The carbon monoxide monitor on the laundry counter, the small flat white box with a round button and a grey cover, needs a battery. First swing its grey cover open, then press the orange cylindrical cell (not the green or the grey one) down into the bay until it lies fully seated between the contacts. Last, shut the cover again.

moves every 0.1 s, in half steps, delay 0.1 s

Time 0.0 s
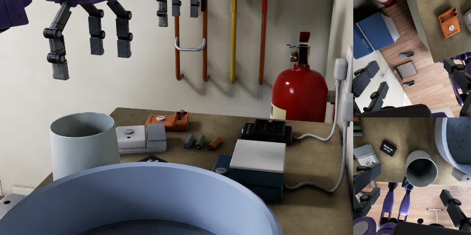C523 R465554432500600500460500409128e400508381 L500561558500600500460500409128e429506604

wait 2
L499506498500498500500
L498514492498494499500e502510506
L496522486496490499500e504518509
L496530478496486499500e506520509
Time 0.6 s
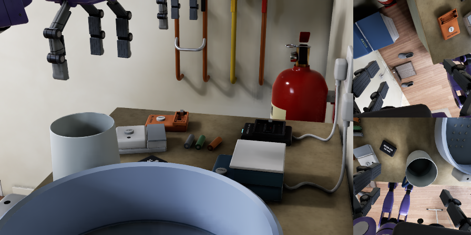C523 R465554432500600500460500409128e400508381 L499564557500600499464499407128e429508605

L494538470493484498500e509524510
L490544461493482498500e509530512
L487546450491480498500e515532509
L484548440490480501500e520534505
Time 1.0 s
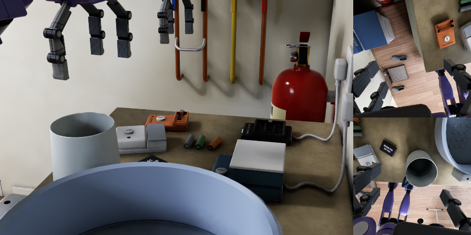C523 R465554432500600500460500409128e400508381 L497574548503600494477494403128e432514607

L480548429488480501500e523534502
L473546420487482499500e526534497
L467540413487482499500
L462536409486484502500
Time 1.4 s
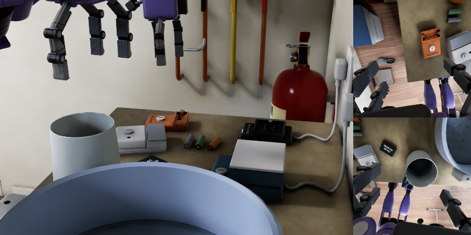C523 R465554432500600500460500409128e400508381 L491584531504599485492486401128e438521607

L456532410486486504500
L453524413488488503500e531518484
L450518420488490503500e528506480
L447514423488492503500e526502481
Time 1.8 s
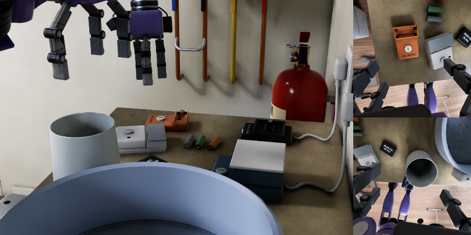C523 R465554432500600500460500409128e400508381 L481590512504597477502477403128e445526603

L449512437491492504500e522500482
L456508451493494504500e518498483
L463504462495496503500
L472502472497498503500
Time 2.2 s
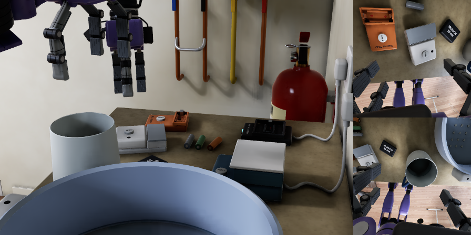C523 R465554432500600500460500409128e400508381 L471592500503596472507472404128e450526599

L483502482496500501500
L492502494
hold
hold
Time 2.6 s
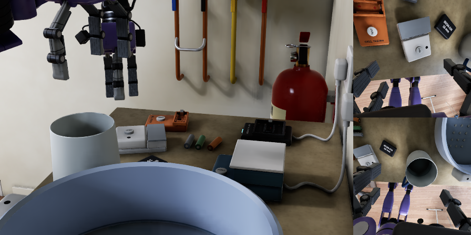C523 R465554432500600500460500409128e400508381 L469592498503596471508471405128e451526598

L500500500
hold
R505500513504498499460 L500500500500498500460
R516502537509492496460 L500500500501498502460
R524506562513490495460 L500500500501500502460
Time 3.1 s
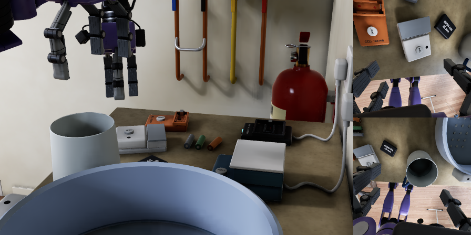C523 R466554435501600502461502408128e402509381 L469592498503596471509471405128e451526598

R531512579515490494500 L500500500500500500500
R535522588517488494500e540512529
R535532588517488494460 L500500500500500500460
R534542584516490492460 L500500500500500500460
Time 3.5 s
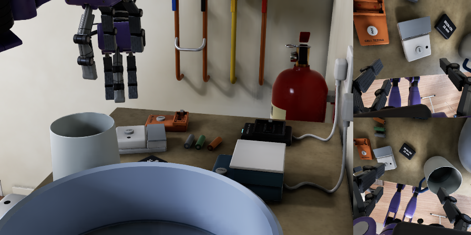C523 R473558452504599514469514406101e411512388 L469592498502596471509471405098e451526598

R533554578516490492460 L500500500500500500460
R529566571517488494463 L500500500500500500460
R524576562515488494500e528546511 L500500500500500500460
R519578549514490492500e519548503
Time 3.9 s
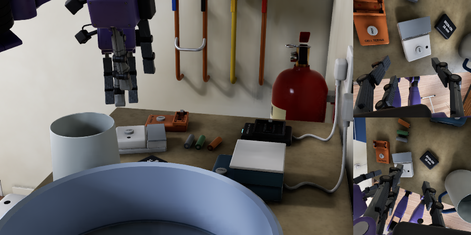C523 R480571469507596526478527406033e419521392 L469592498502596471509471405088e451526598

R514574538516490492500e511552493
R511562526517488494500
R506550517517488494500
R504534509513492495500 L500500500500500500460
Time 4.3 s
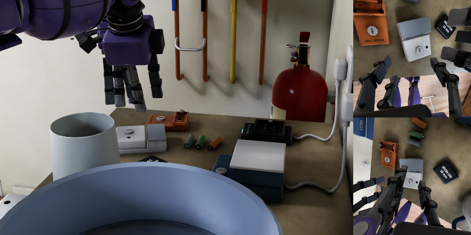C523 R483586477509592537488538408033e421532391 L469592498502596471509471405068e451526598

L500500500500500500460
L500498500500500500479
hold
hold
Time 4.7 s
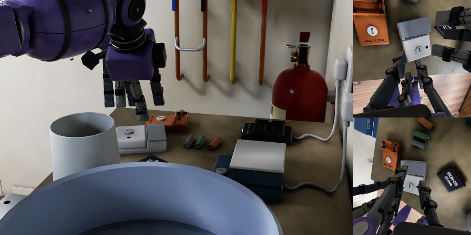C523 R483588477510591541491542410033e420534390 L469592498502596471509471405017e451526598

R503514497 L500516500
R505530495 L500530500
R507544494 L502540499
R509550496 L502542499
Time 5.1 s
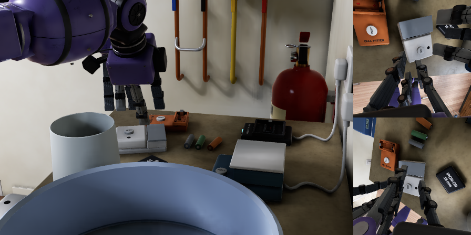C523 R484593477510591541491542410033e421537389 L469596497502596471509471405017e452527597

R508546500 L500534500
R507538502 L500524500
R503526505 L500522500
R502518506 L500522500
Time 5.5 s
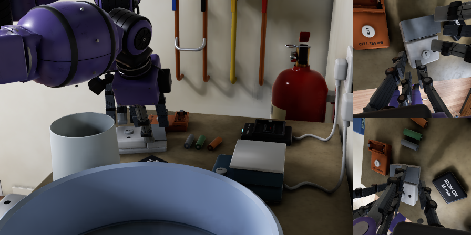C523 R485602477510591541491542410033e422542390 L469603497502596471509471405017e453529597

R502514506e503498503 L498514501
R502516506
R501516504
R501520502500500500496
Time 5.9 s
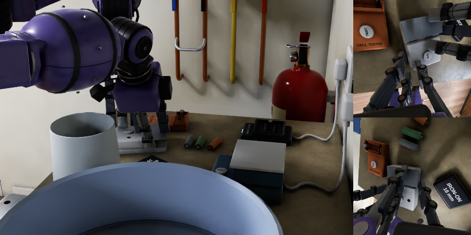C523 R486605478510590542491542410033e422543391 L469604497503595470509470405017e453530597

R501520502
R501518502498502499500
R501516502495502489504
R499512502494500479500
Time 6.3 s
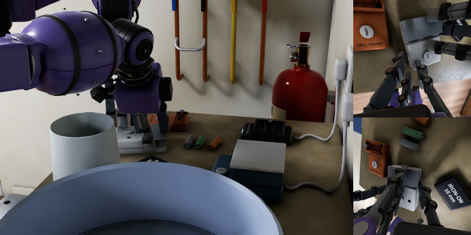C523 R486605479510590543491544411033e422543390 L469604497503595470509470405017e453530597

R498510501492500471504
R496508501490500468500
R494508502489498464504
R494510502490494463510
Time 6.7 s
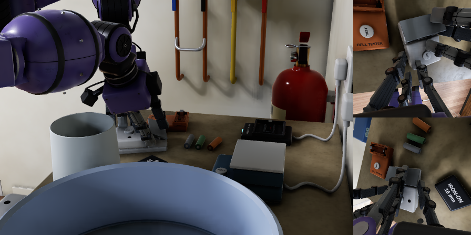C523 R485603479530586540499542409029e417540385 L469604497503595470509470405017e453530597

R495506503493490465500
R495502503494488469512
R499496496495490481500
R506494490
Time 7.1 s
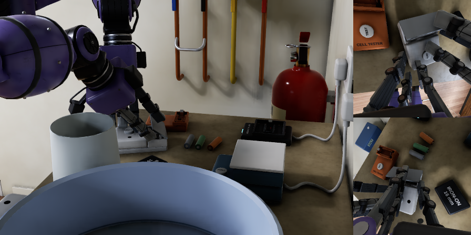C523 R483601479549578540515538409029e413541381 L469604497503595470509470405017e453530597

R519492493
R531494498498498499500
R528488503e511488512
R521480503e509480510 Le503496497
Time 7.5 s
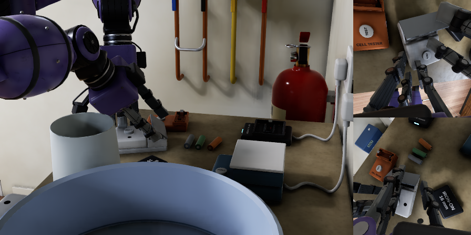C523 R488600478549578540517536408042e414539383 L469604497503595470509470405017e453530597

R519480501
R521486501
R523492500
R525494502
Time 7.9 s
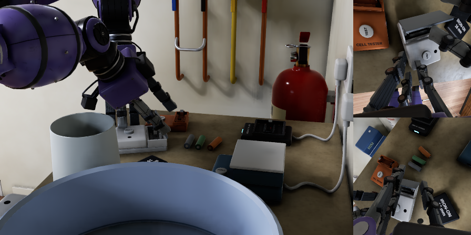C523 R492596479549578540517536408042e416537384 L469604497503595470509470405017e453529597

R525496502
R525500502
R525504502
R523508502
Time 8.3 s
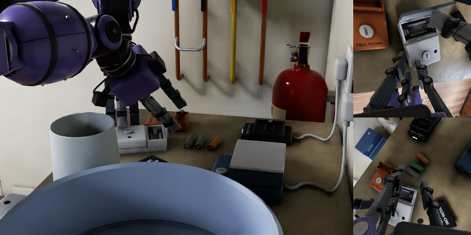C523 R497595479549578540517536408042e418538387 L469604497503595470509470405017e453529597

hold
hold
R502502499
R502502499
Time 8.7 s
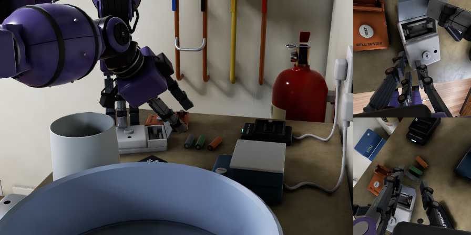C523 R500596479549578540517536408042e419538388 L469604497503595470509470405017e453529597

hold
hold
R497482488499498511480 L501498504502502501515
R490460478499496521500 L502484508502504501500
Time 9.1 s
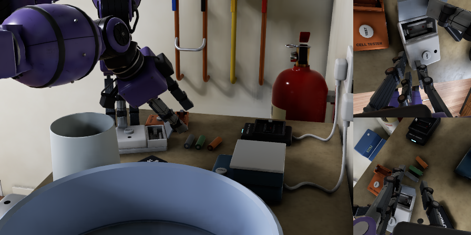C523 R499596479548578540517536408042e419537388 L469604497503595470509470405017e453529597

R481442468500494523500 L506466507501516498500
R471438460498492523500 L508458506503530495500
R466436455498492523500 L513458503505536495500
R463442452498492525500 L520462499505536495500
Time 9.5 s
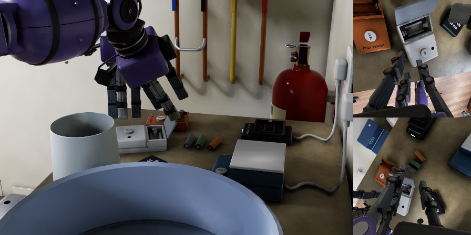C523 R494583471532586541515538409022e415530385 L470597499500596472493472404033e452527597

R457446447498492525500e475470484 L526466495503536495500
R455450446498494523500 L530468494503538495500
R456456451498494523500 L531472492505538495500
R460466459498492525500 L534478489505536495500
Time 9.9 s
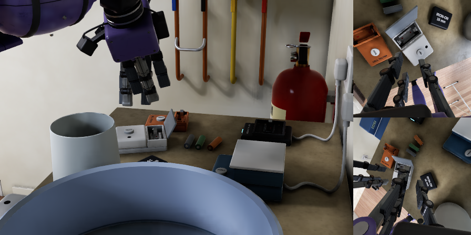C523 R485571460514590541513540409022e411525382 L476589498496597475464475410032e455527593

R468476465498492525500 L538484488503536495500
R475484475498494523500 L540486488502536493500
R486492487498496515500 L540488486502536493500e524500467
L541490483505536495500
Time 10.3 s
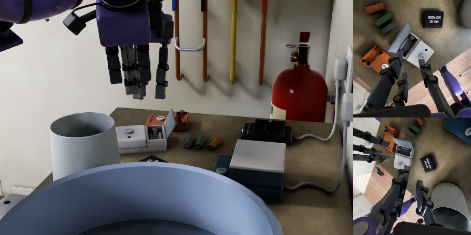C523 R478566453497591541511541409022e411524383 L485585495493598479440479423032e461528587

L542494485505536495500
L542498485502538493500
L540502486502538493500
L539504484502536493500
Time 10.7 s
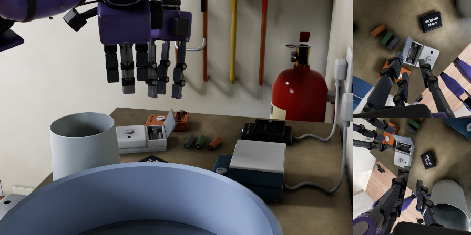C523 R478566453495591540511541409022e411524383 L494584492492598484419484443032e467530578

L541506483504536493500
L542510485504536493500
L540512486502536493500
L538514486503536495500e516504465
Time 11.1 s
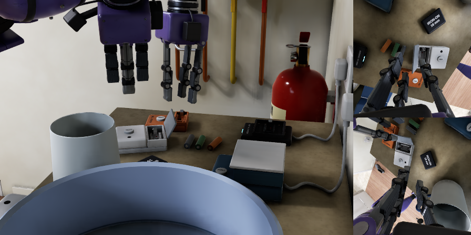C523 R478566453495591540510541409022e411524383 L503586488492599489406489468032e472532570

L538516488504536493500
L538518488504536493500
L536522489502536493500
L536526489502536493500
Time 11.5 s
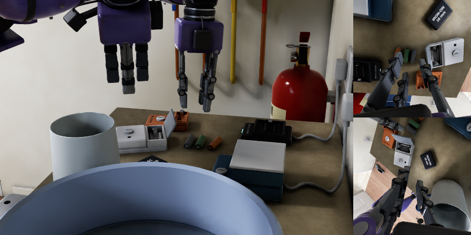C523 R478566453495591540510540409022e411524383 L511590486493600493400493495032e475534562

L533528491502538493500
L530530494505538495500
L524530496504536493500
L520528497502536493500
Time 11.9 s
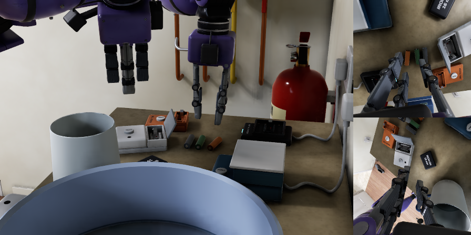C523 R478566453495591540510541409022e411524383 L518596484496600498403497524032e477538557

L515522500502536493500e502506493
L509516502503534495500e501498496
L504508501501520498500
L502504499499506498500
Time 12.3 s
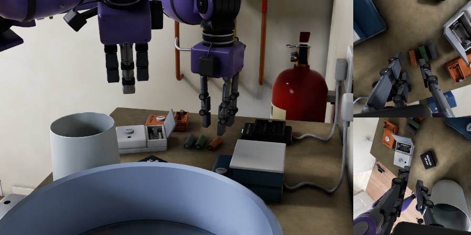C523 R478566453495591540510541409022e411524383 L521600484499600500412499548032e477539556

hold
hold
L498514499500500500489
L498530499
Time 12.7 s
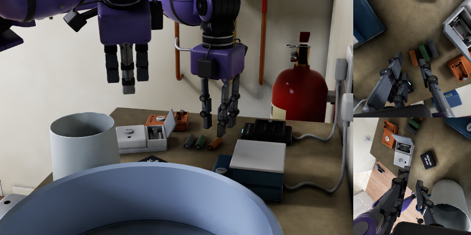C523 R478566453495591540510541409022e411524383 L521601484500600500413500549032e477539556

R500500500 L500534500
L500526500
L500520500
L499518498
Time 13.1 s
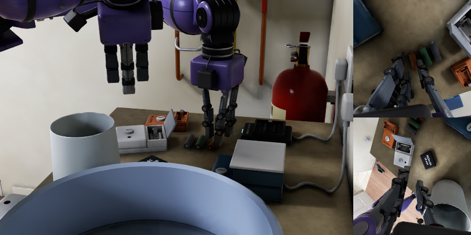C523 R478566453495591540510541409022e411524383 L521607484500600500413500549021e477542556

L500514500
L500510500
hold
hold
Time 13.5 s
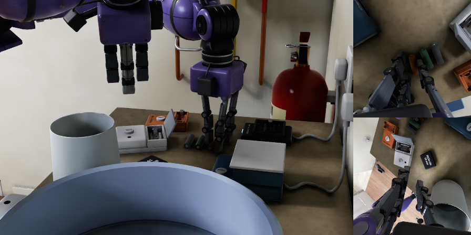C523 R478566453495591540510541409022e411524383 L521610484500600500413500549021e478543556

L500500500500500500488
hold
hold
hold
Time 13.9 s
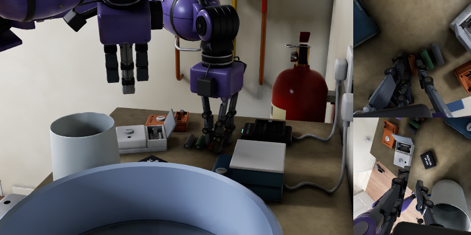C523 R478566453495591540510541409022e411524383 L521610484500600500413500549014e478543556

hold
hold
L500500500500500500495
hold
hold
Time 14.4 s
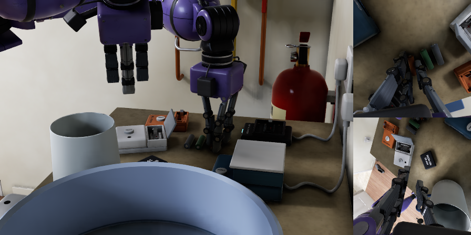C523 R478566453495591540510541409022e411524383 L521610484500600500413500549013e478543556

L498480501
L494458502500498500500
L484440502500486500500
L470432504502474499500
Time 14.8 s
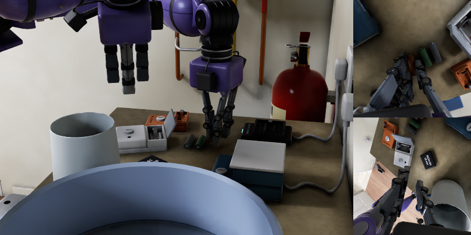C523 R478566453495591540510541409022e411524383 L520604484500600500412500547013e477540557

L454432506500468500500e491460523
L438438508501466502500
L422452512501468502500
L414470512501468502500
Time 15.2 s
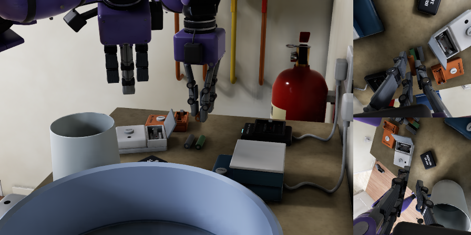C523 R478566453495591540510541409022e411524383 L509590485501600500403501525013e474532564

L412498510501468502500
L418522511501468504500
L440542509499468504500e491506523
L464552505499470502500e495506514
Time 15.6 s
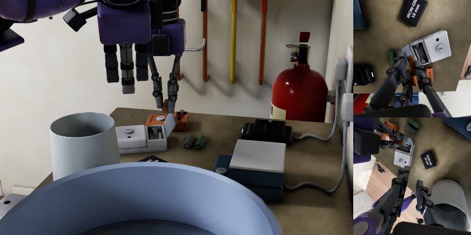C523 R478566453495591540510541409022e411524383 L490591488501600500400501500013e471532570

L482546503501480502500e501510502
L494534500
L500520500
L500506500
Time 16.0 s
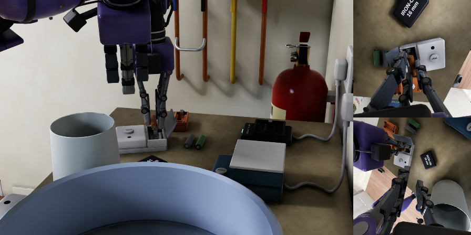C523 R478566453495591540510541409022e411524383 L487600488500600501401500488013e472534571

hold
hold
L502508501
L504514501
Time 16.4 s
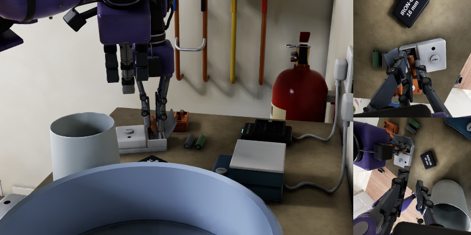C523 R478566453495591540510541409022e411524383 L487600488500600500401500488013e472534571

L504516501
L502514499
L500510500
L500506500500500500510
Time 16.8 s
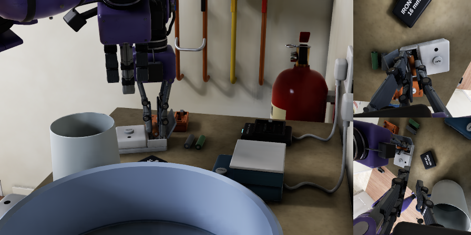C523 R478566453495591540510541409022e411524383 L488603488500600500401500488013e472536571

L501502502500500500505
hold
hold
hold
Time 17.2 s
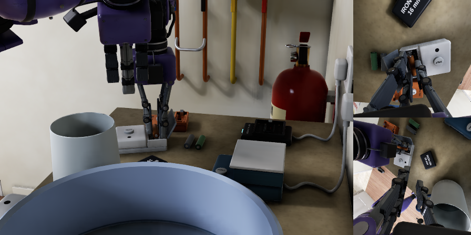C523 R478566453495591540510541409022e411524383 L488604489500600500401500488017e472536571

hold
L500498500
L498486501
L498474501
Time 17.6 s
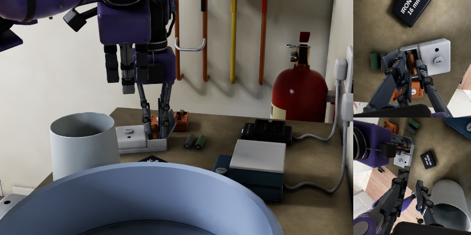C523 R478566453495591540510541409022e411524383 L488603489500600500401500488018e472535571

L499480498
L499494498
hold
L500502500500500500482
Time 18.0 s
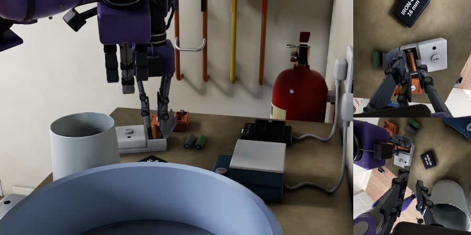C523 R478566453495591540510541409022e411524383 L488600488500600500401500488018e472534571

hold
hold
hold
hold
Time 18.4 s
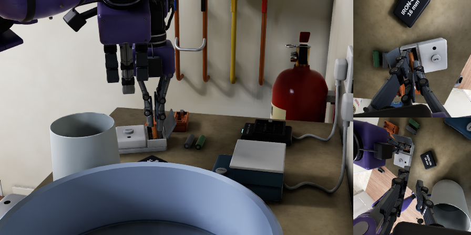C523 R478566453495591540510541409022e411524383 L488600488500600500401500488000e472534571

hold
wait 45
L498506501
L496514501
L496516501
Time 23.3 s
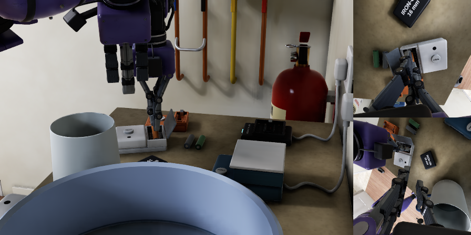C523 R478566453495591540510541409022e411524383 L487601488500600500401500488000e472535571

L498516501
L500516500
L500518500
L500516500
